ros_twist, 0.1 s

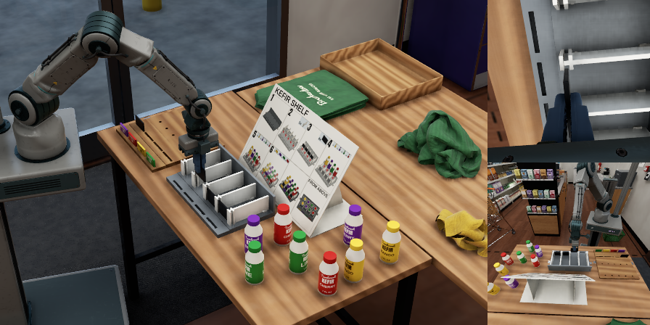R 510 -155 93, 0 0 -100, 96 29 0, 4. Base. Camera 174 -2008 1438, 20 79 -58, 97 -25 0

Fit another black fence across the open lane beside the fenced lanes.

twist: {linear: {x: 0.002, y: 0.005, z: -0.036}, angular: {x: 0.00, y: 0.00, z: 0.00}}
gripper: {position: 0.000}
cmd_vel: {linear: {x: 0.000, y: 0.000}, angular: {z: 0.00}}
